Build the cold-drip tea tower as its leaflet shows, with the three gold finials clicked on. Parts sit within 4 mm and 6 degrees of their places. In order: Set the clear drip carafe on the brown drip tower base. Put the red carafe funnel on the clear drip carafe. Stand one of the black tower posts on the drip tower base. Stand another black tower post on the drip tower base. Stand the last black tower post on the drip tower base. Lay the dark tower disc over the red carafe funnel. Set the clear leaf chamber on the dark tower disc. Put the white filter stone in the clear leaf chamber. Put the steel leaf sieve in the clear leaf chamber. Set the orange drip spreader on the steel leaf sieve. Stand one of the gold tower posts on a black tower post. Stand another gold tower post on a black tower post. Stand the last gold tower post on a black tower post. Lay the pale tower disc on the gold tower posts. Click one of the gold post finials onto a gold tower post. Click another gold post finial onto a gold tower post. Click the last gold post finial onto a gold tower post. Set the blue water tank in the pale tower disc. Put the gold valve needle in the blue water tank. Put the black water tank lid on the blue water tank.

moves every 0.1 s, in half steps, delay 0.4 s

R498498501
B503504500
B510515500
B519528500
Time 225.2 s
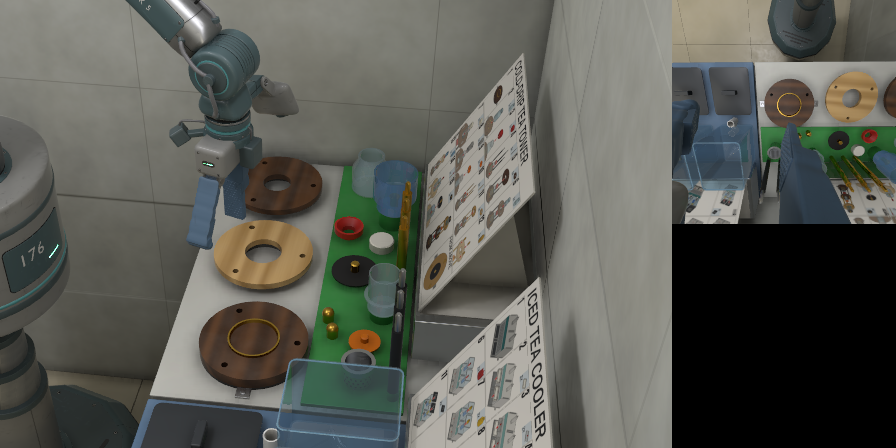C539 R467725539500600500540500592090e393608567

B525538500
B528542500
B526539500
B520530500
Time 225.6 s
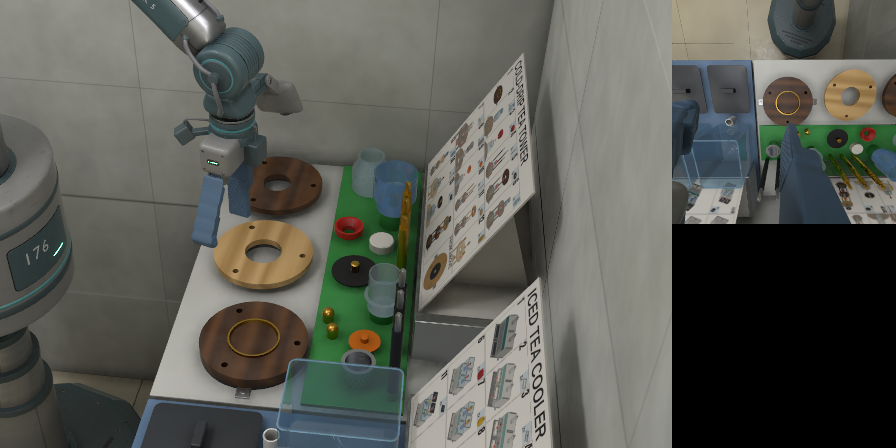C539 R472725542501600500540499592090e399608571

B511517500
hold
hold
hold
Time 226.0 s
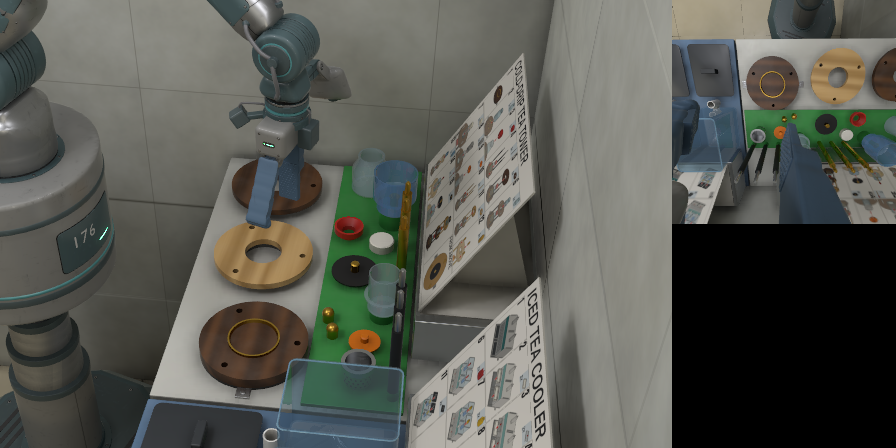C539 R490725554500600500540500592090e415608582

hold
hold
hold
hold
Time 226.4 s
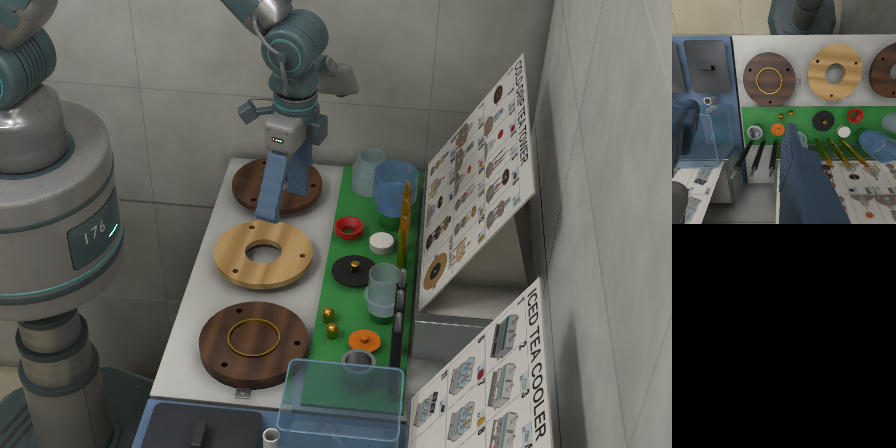C539 R490725554501600500540500592090e416608583

E501503
E506521
E515551
E525584
E532607
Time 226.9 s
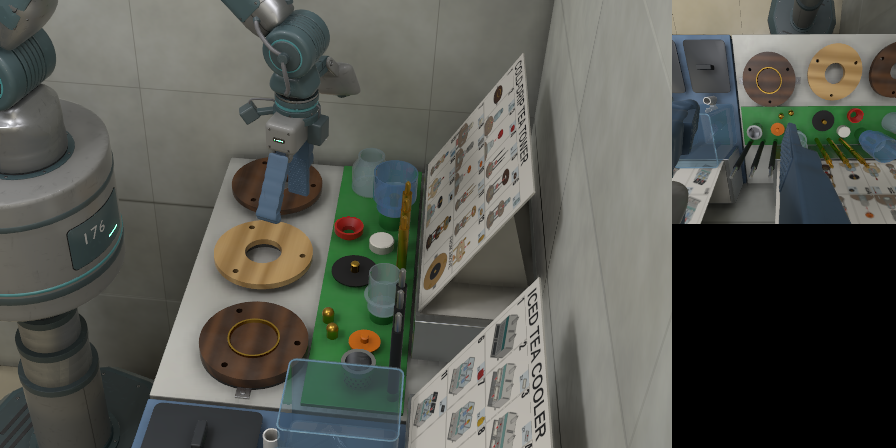C539 R490725554500600500540500592090e416608583

E534613
E530600
E521569
hold
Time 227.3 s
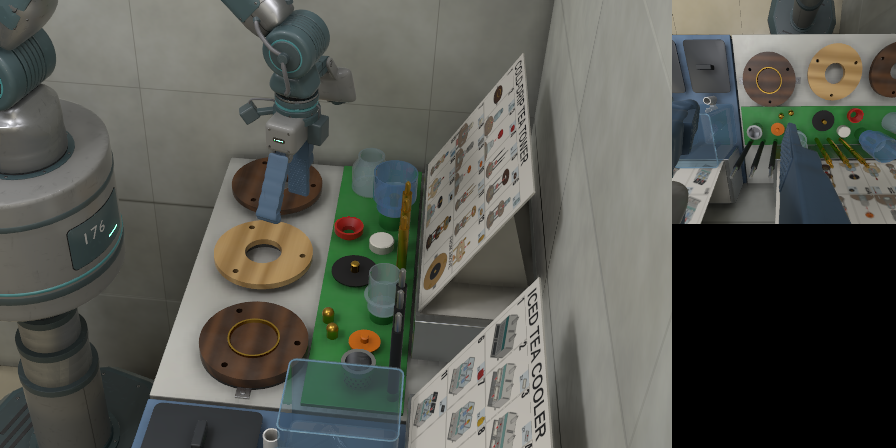C539 R490725554500600500540500592090e416608583

hold
hold
hold
hold
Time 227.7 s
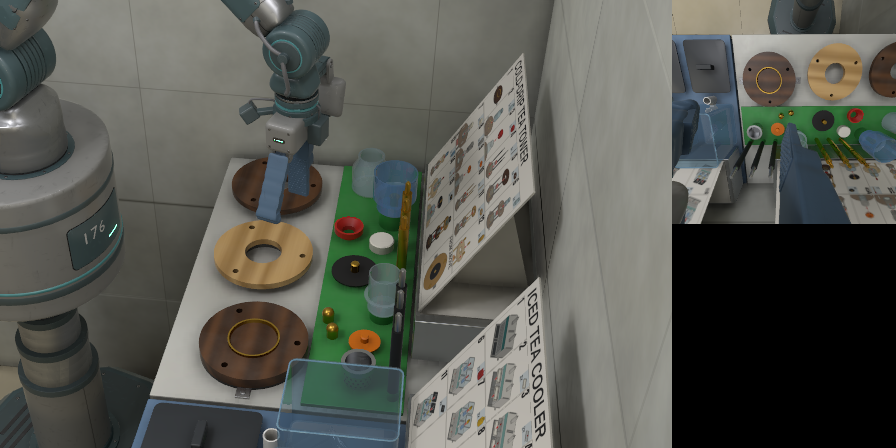C539 R490725554500600500540500592090e416608583

hold
R509508531500492500500
R520518563500482500497
R529524588500472500500
R532526590500466500487
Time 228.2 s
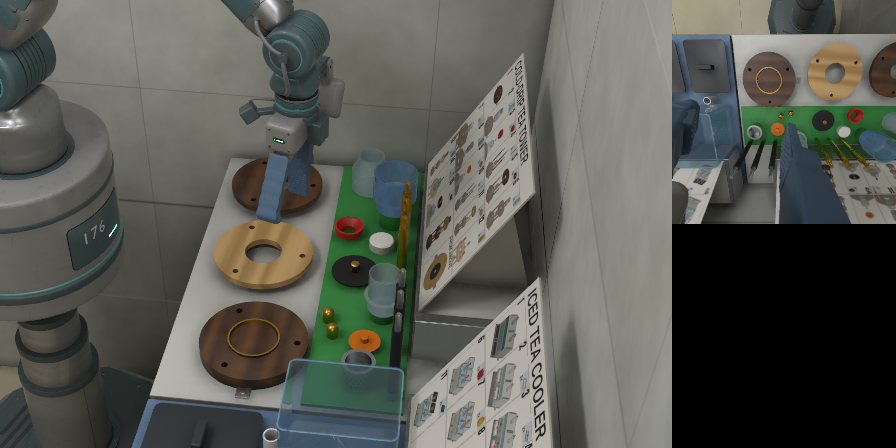C539 R490725554500600500540500592090e416608583

R530526587500464500500
R526526582502464500487
R526522577502464498500
R524522572502464498488
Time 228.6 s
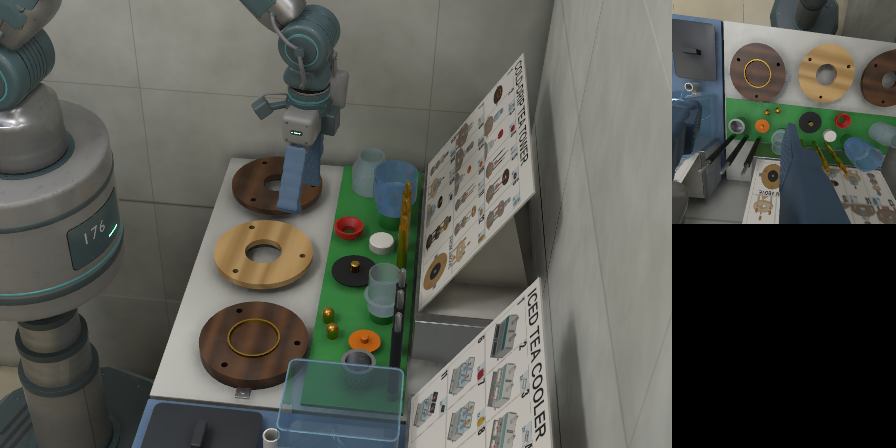C539 R496730570500600500522500598077e422610588

R523522568502464500500
R521522565500464500489
R520520565500462500500
R520520565502462498491
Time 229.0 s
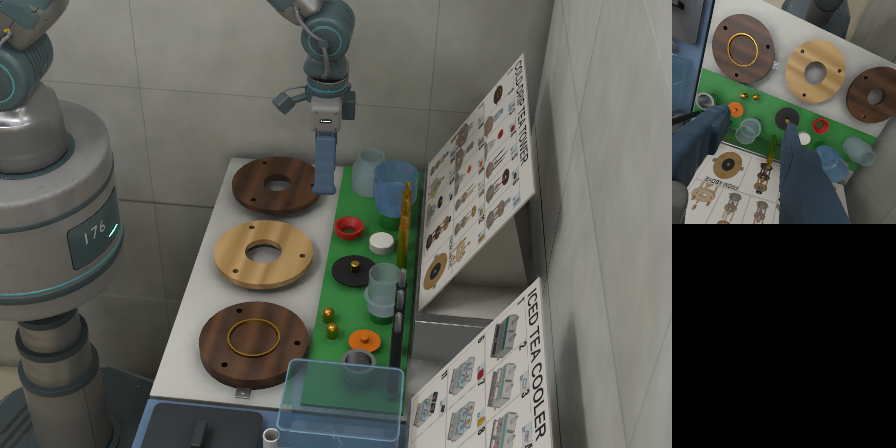C539 R502736587500600500495500600052e428613595

R521520561502464499500
R520520560501464498495
R520522560500464500500
R521522562502464501500
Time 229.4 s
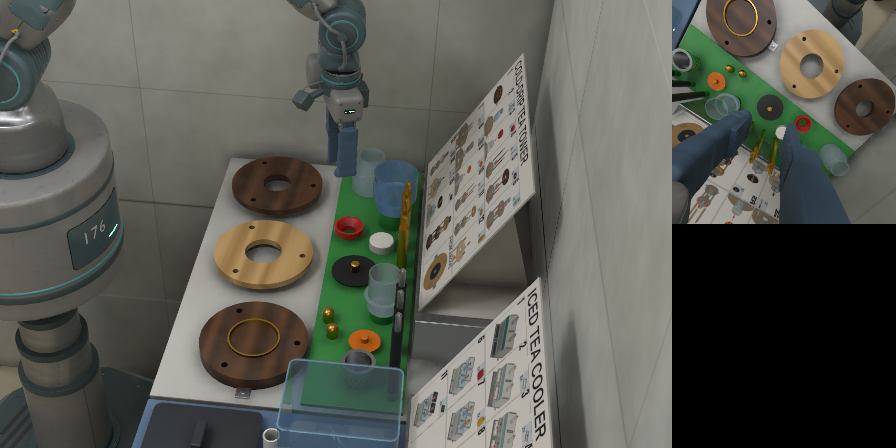C539 R507741601500600500468500595032e433617601

R520522561503464499500
R519522561501464498500
R519524563501464498500
R522526565500462500500
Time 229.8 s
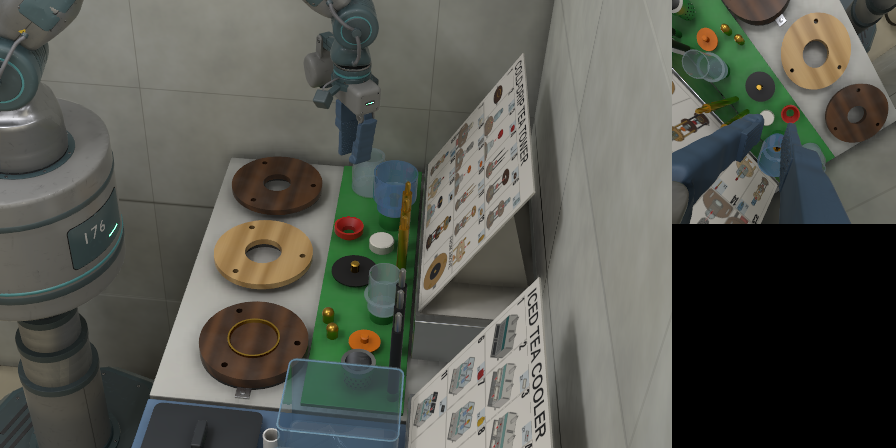C539 R513747616499600500441500581027e439622607

R523528567501462499500
R522528567502464499500
R523532570502464499500
R526538576502464499500
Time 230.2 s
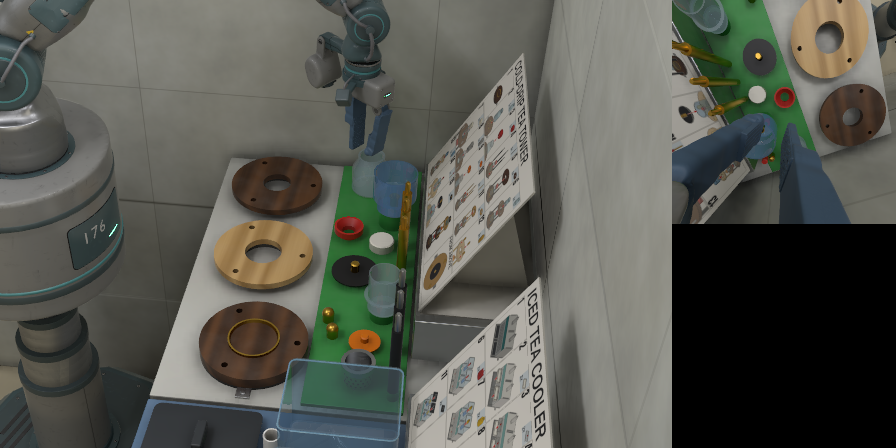C539 R518753629500600499421500562027e444628615

R526546579500466500500
R526550576500468500500
R517550558501474497500
R510542532501484497500
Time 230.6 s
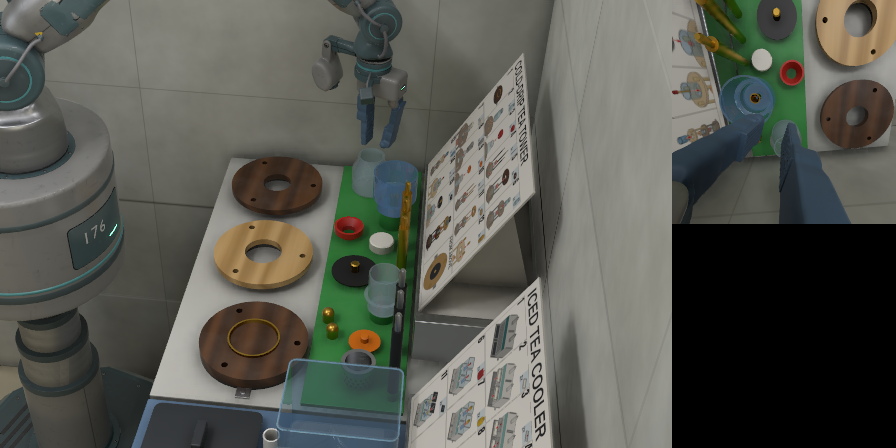C539 R523759643500600500409500541027e450638623

R503522512501492498500
hold
hold
hold
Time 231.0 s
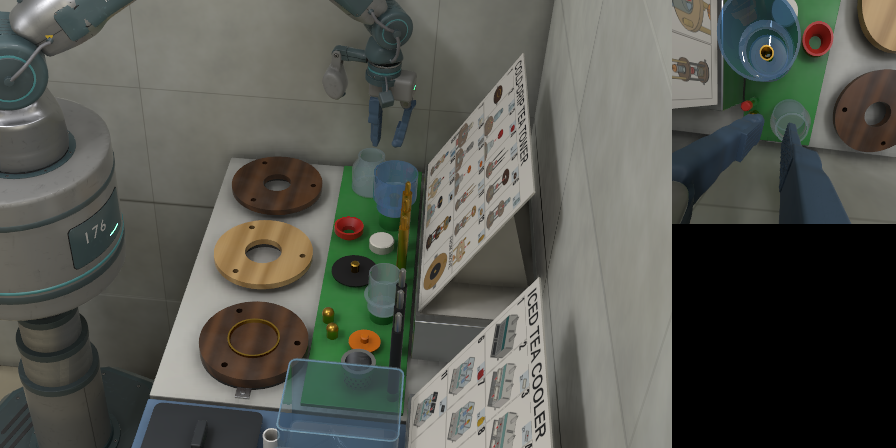C539 R527770656500600499403500524027e455649631

hold
hold
hold
R496496499
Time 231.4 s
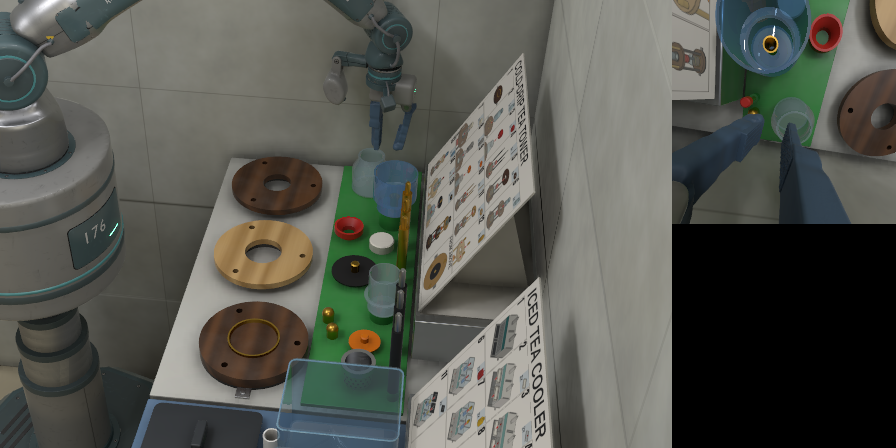C539 R528771656500600500403500522027e455650631

R496494499
R496494499
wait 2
R498516498
R496536499
R496544499500500502500
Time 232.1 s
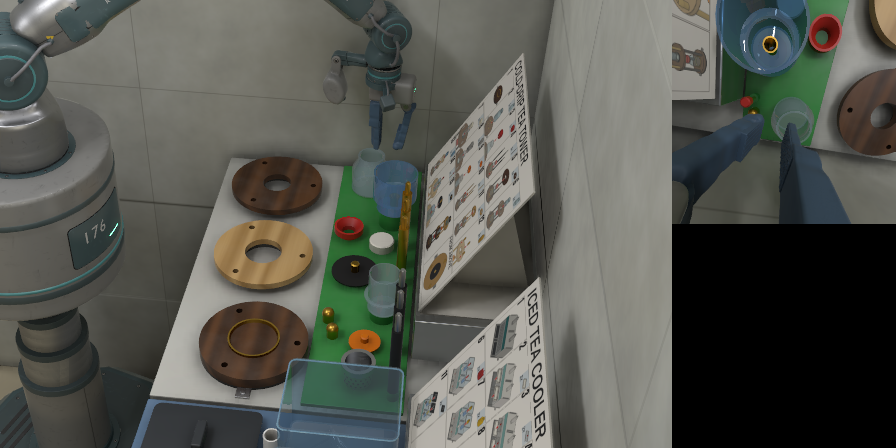C539 R527771656500600500403500522027e455649631

R498536498
R502526498
R502520498
R502510498
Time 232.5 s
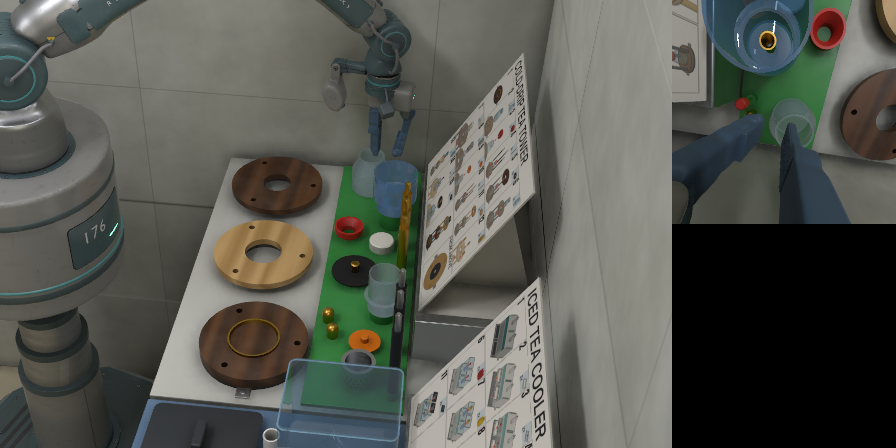C539 R527778656499600500403499522027e457654632

hold
hold
R498496500500500500481
hold
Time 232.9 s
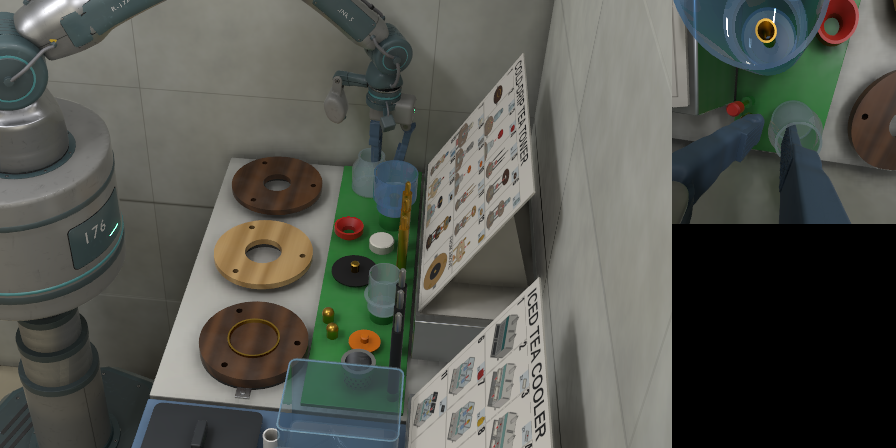C539 R528782656499600500403499522027e458658632

hold
R496498499
R496498499502500498497
hold
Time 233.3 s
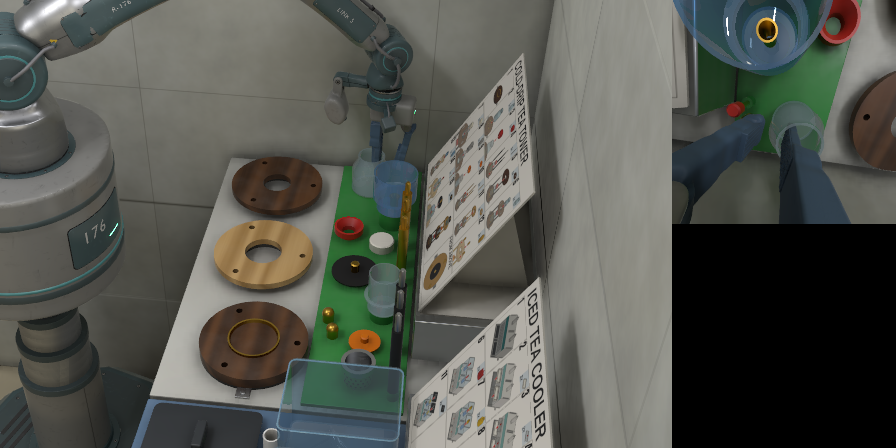C539 R528782656499600500403499522008e459658632

R498498498500502500500
hold
R498498498500500500500
hold
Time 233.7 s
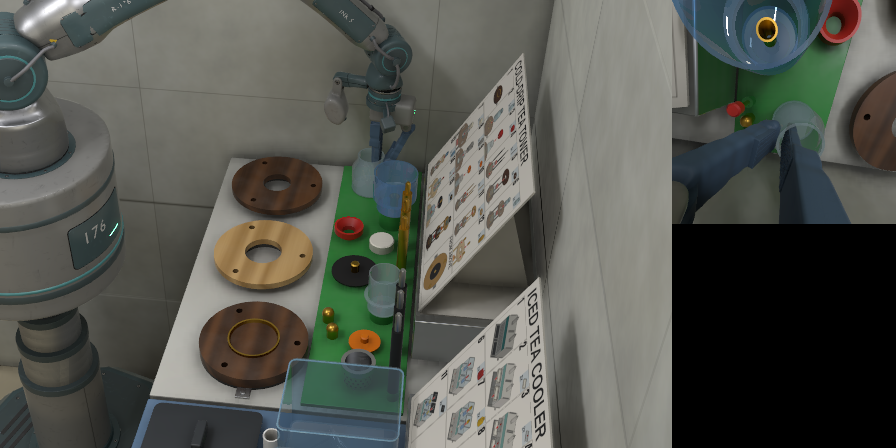C539 R528782656500600501403500522007e458657632

R498494499
R498476498
R498450498
R498420498500502500500
R494402493500504500500
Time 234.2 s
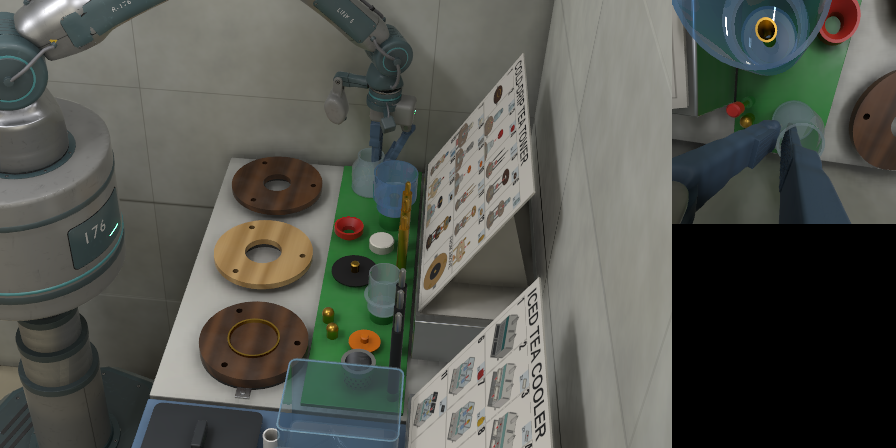C539 R528782656499600500403499523007e458657632

R488396474500508500500
R478404454500514500500
R468420432500518500500
R460438420500520500500
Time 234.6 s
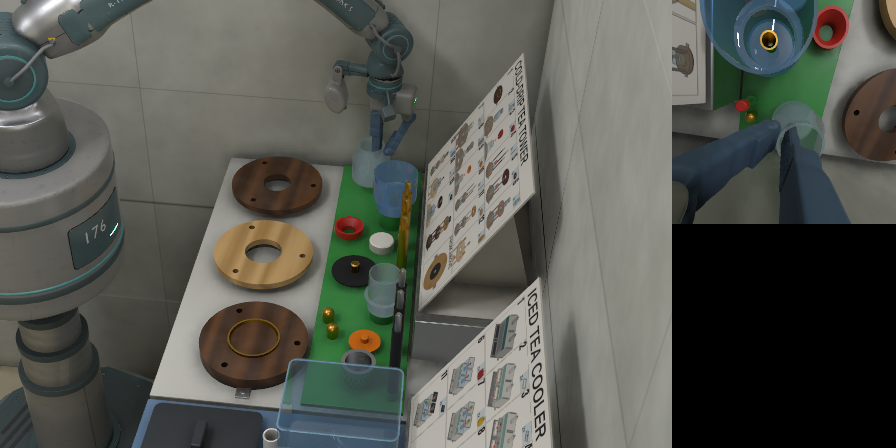C539 R528771656499600500403499524007e454648630

R455454410498520501500
R454464406498522501500
R452472403499524503500
R451480401501526502500
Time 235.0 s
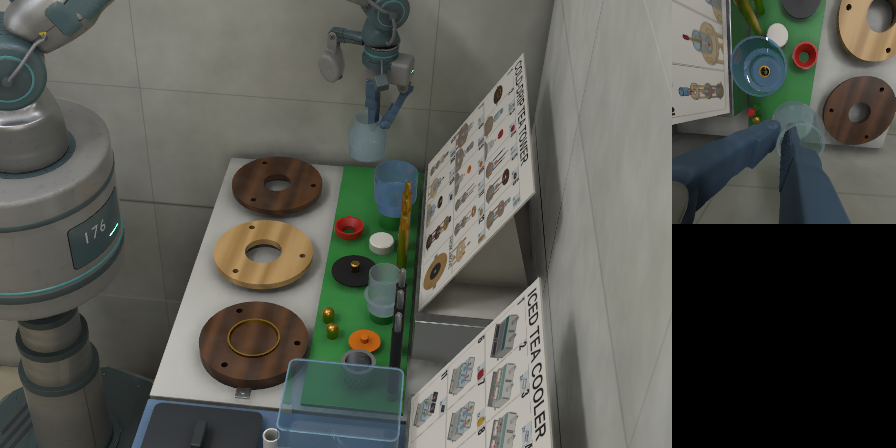C539 R522751642500600501407500536007e446632622

R449488400500528500500
R450492400498528501500
R450496401498528501500
R453500400498528501500
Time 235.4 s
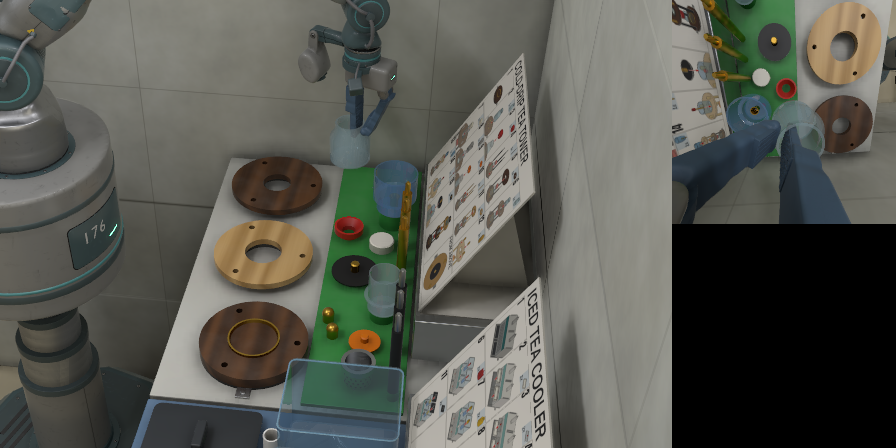C539 R513746625500600501413500549007e438622611

R451502400498528501500
R450506399499528501500
R451510402499528501500
R451516401499528502500
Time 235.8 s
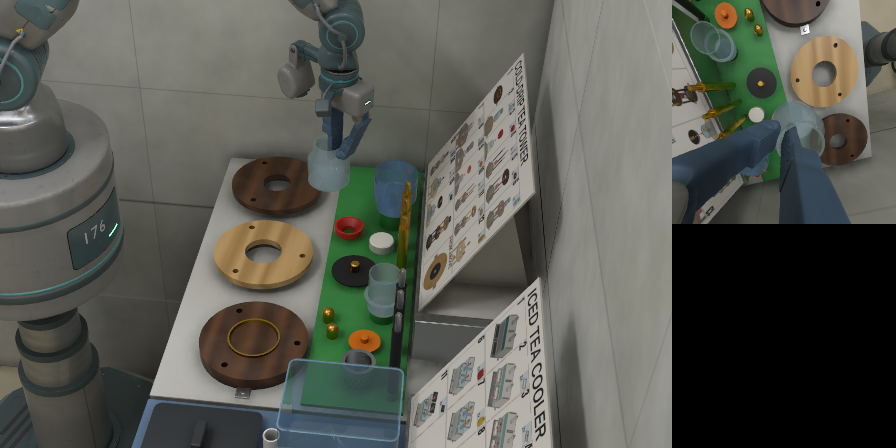C539 R503745604500600501425500566007e432616601

R453518402498528499500
R452522402498528499500
R453526406499526502500
R453532407499524502500
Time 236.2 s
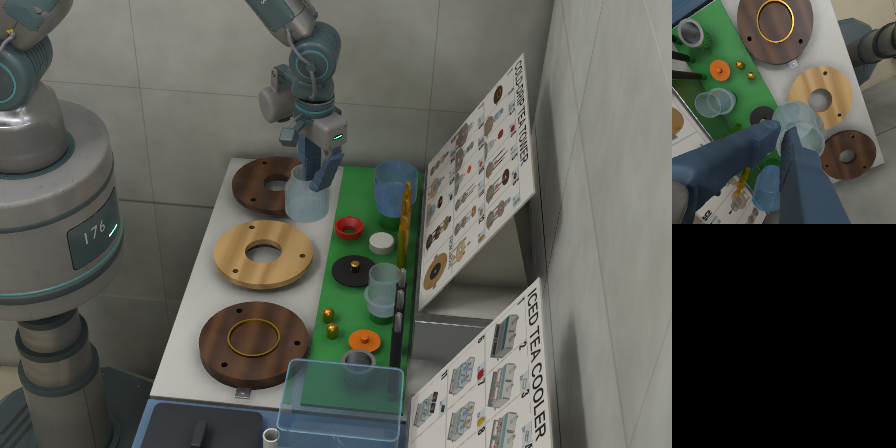C539 R493748582499600501441499580007e429614590

R456540409497522501500
R456548412498520499500
R461558420498518499500
R465566430499516502500
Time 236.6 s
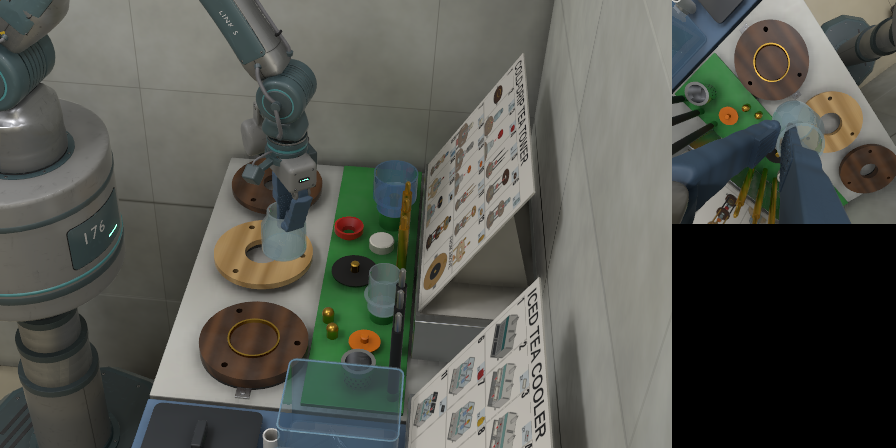C539 R484753562500600501458499591007e427615579

R477562455497512501500
R488552478498508499500
R495528495
R498508500
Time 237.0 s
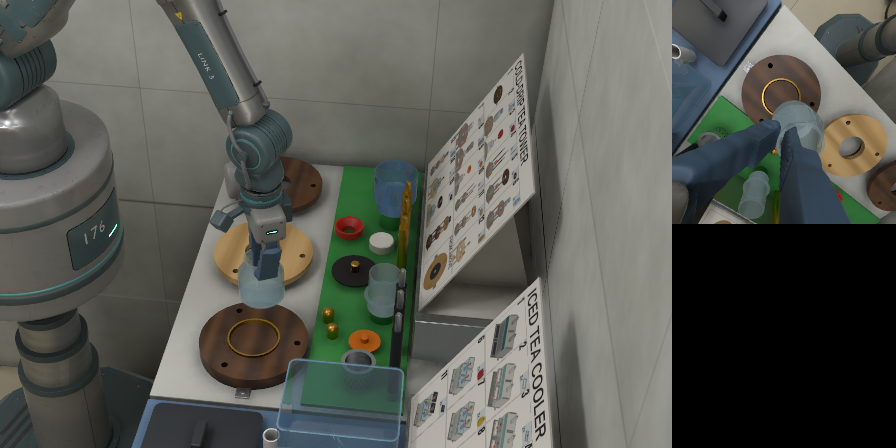C539 R475765544500600501472499596007e430622567

hold
hold
hold
hold
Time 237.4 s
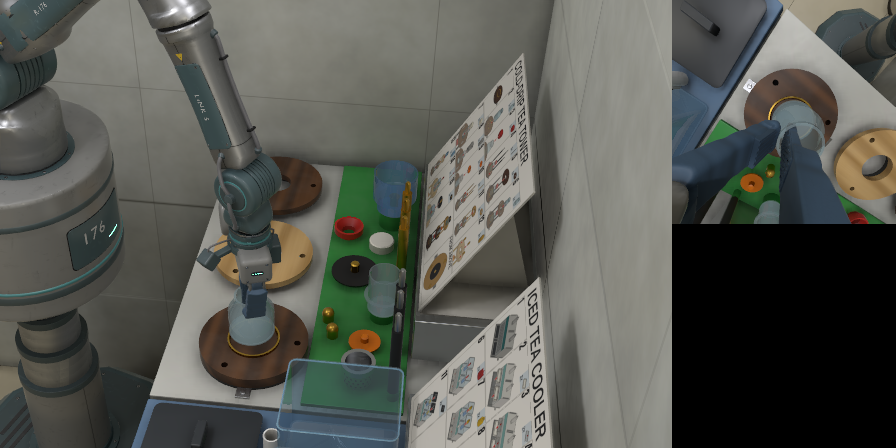C539 R473774539500600501476499597007e433627562

hold
R501498504
hold
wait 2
R500500500502500500500
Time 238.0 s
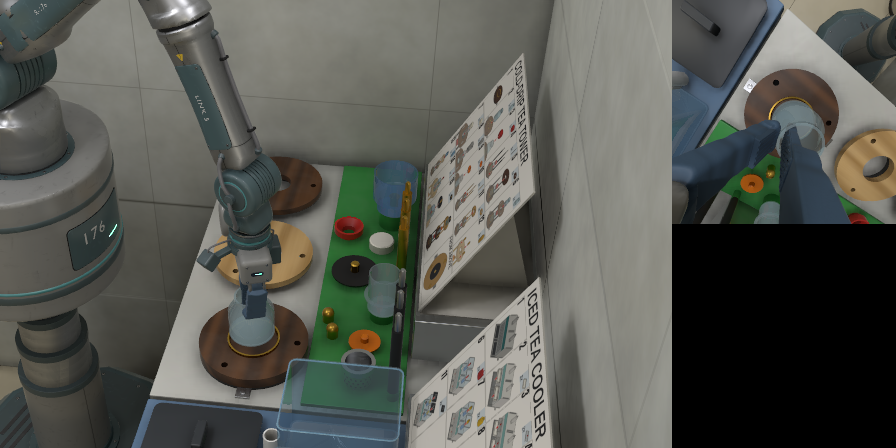C539 R473774539500600500476500597007e433627563

R500504498
R501508496504500501500
R500508498
R500508498
R498508500
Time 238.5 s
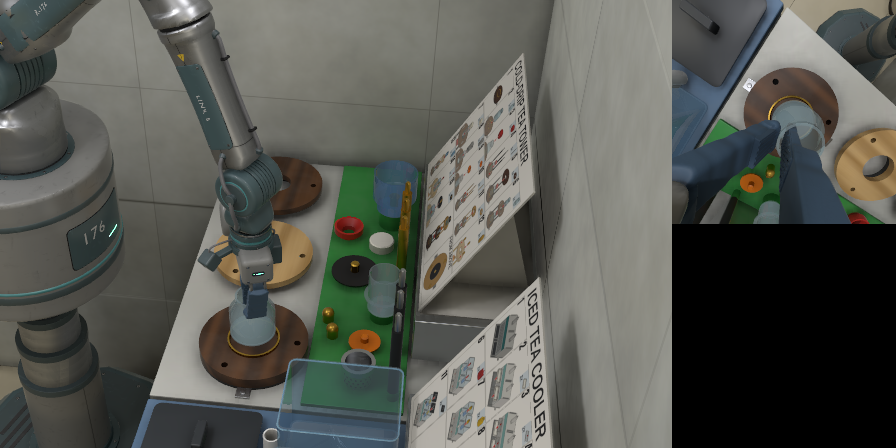C539 R473775539500600501476499597007e434628562

R498508501
R498506501
R500502502
hold
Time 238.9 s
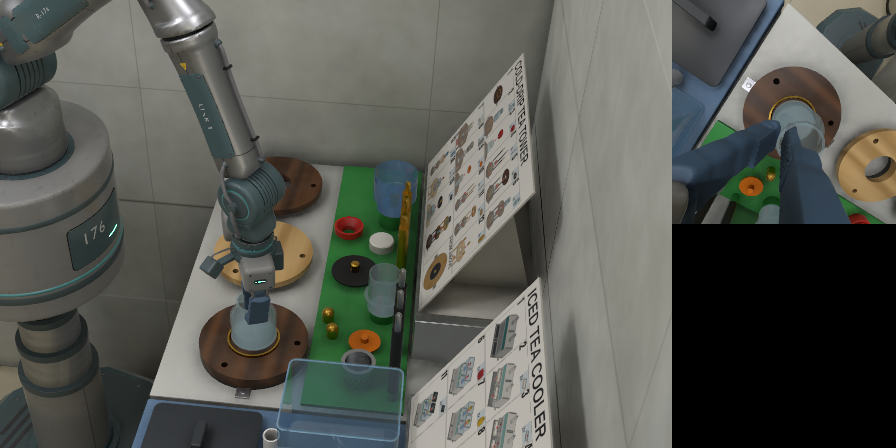C539 R474777538499600503476497597007e435630561

R498498501
hold
hold
hold
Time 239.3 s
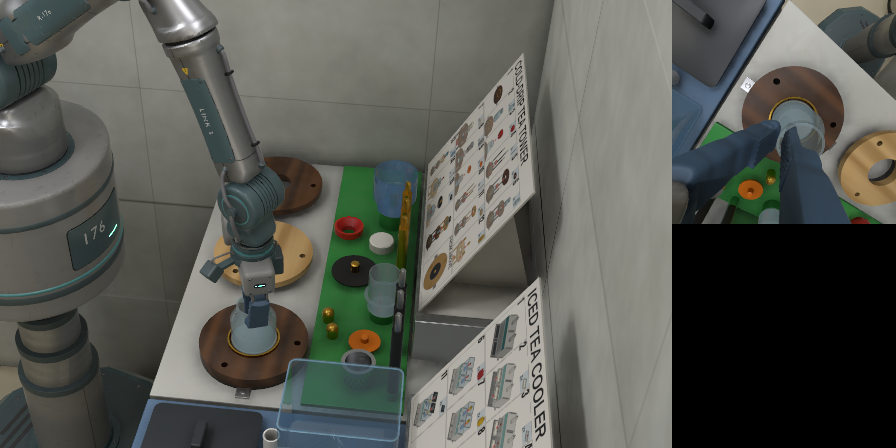C539 R474779538499600502476497597007e436630560

R500498502500500502511
hold
hold
hold
R498496501
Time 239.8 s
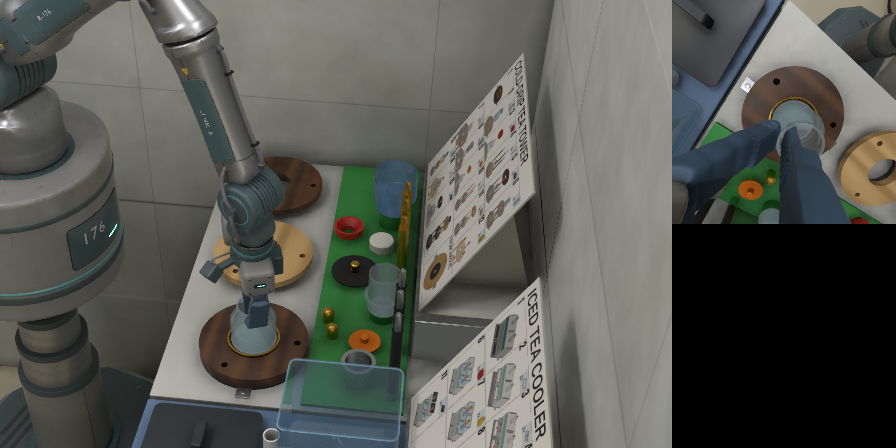C539 R474779538499600502476497597007e436631560

R497492505
R500472510
R503444513500502498500
R515432532500502498503
R527444566501502496500
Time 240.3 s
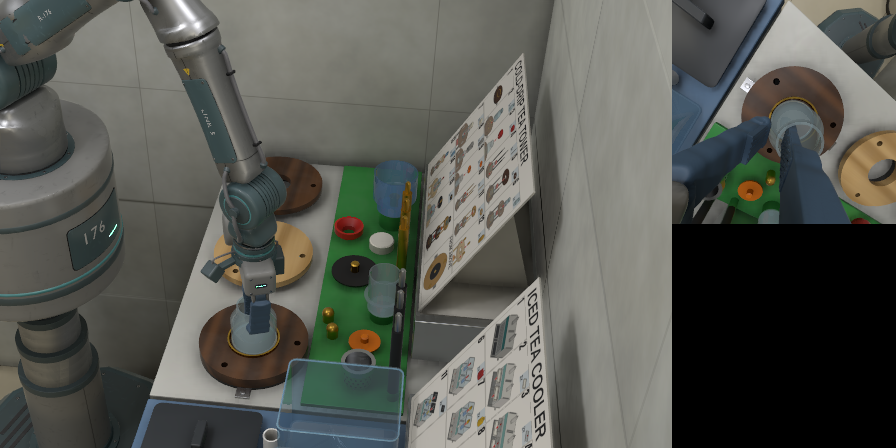C539 R474778538498600502476497597018e436630561

R539466594501502496513
R544484603501502496500
R544494603501504494516
R544502602501504494500
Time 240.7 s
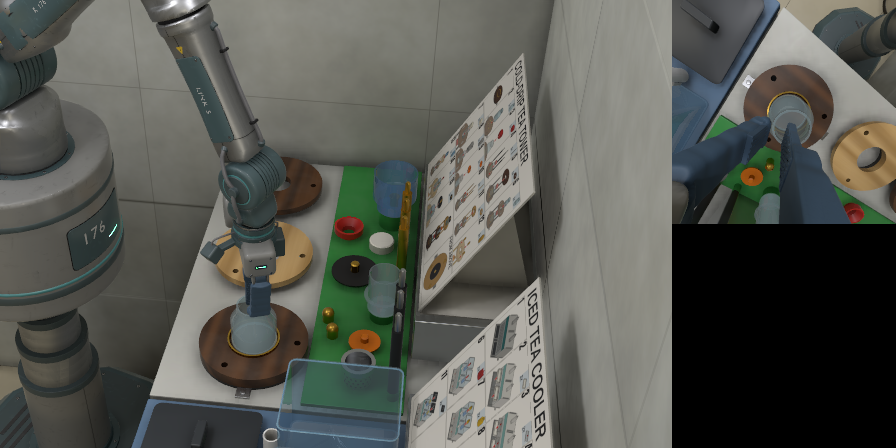C539 R476768543500600503477497597021e431622568

R543506602502504492517
R544510603502504492500
R543512601502506492507
R544516600502506492500
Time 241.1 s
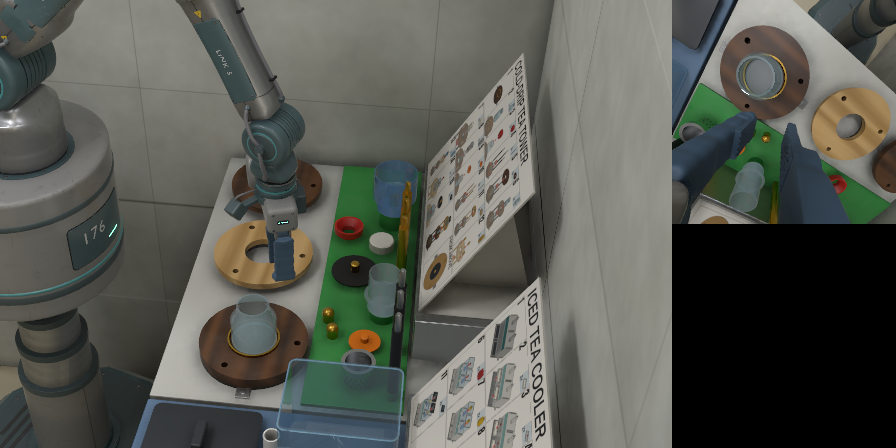C539 R485765565503600502480498598047e435621581

R545518600501504492500
R542522600501504492500
R543526598501504492500
R541530598501504492500
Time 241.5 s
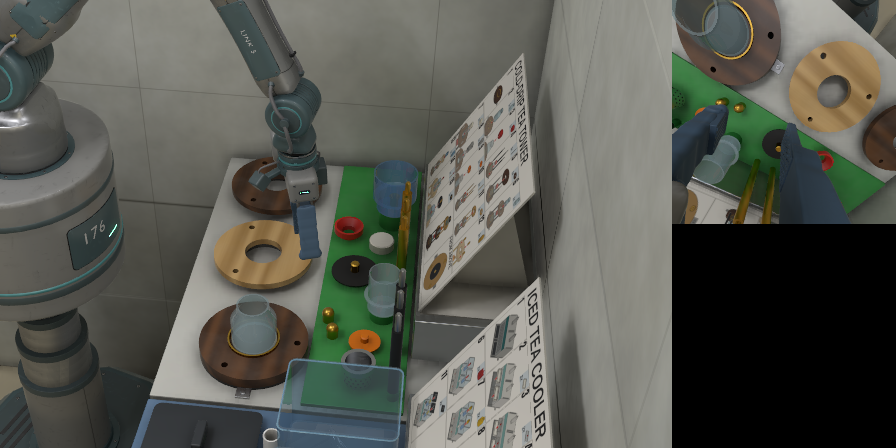C539 R496768589509600502484499599068e440623593

R543536593501502492500
R540542590501502494500
R530546575501502494500
R519546551
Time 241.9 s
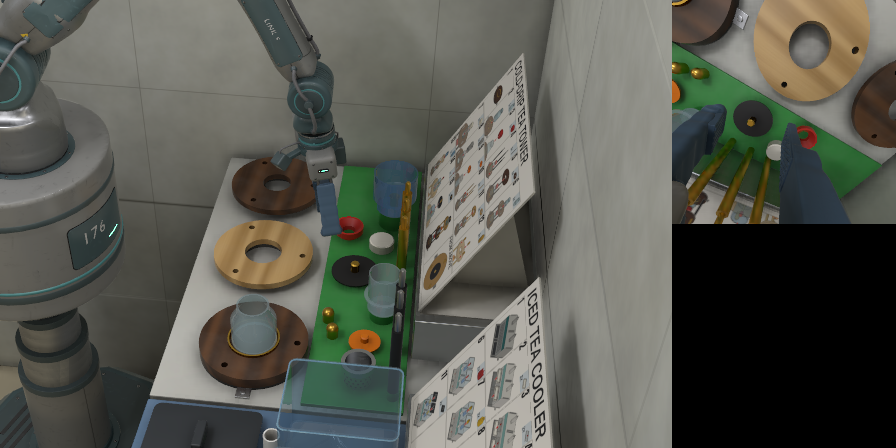C539 R504773608513599502486500599068e446629606

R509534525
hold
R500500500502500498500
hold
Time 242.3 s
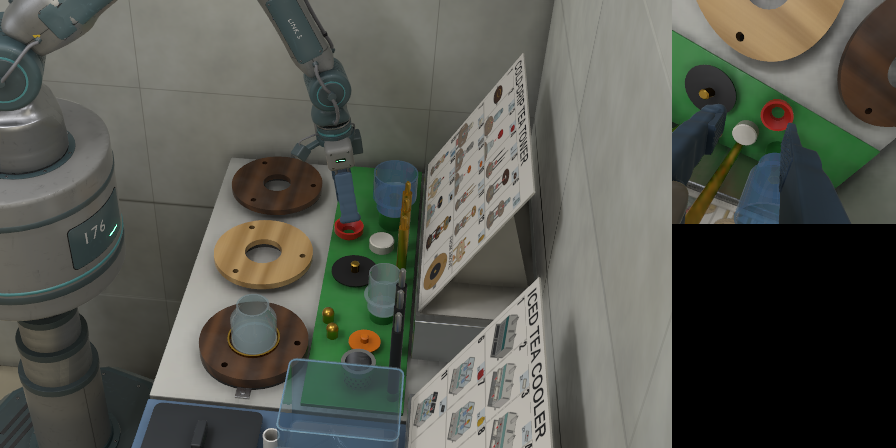C539 R512783625516599501488501599068e452639616

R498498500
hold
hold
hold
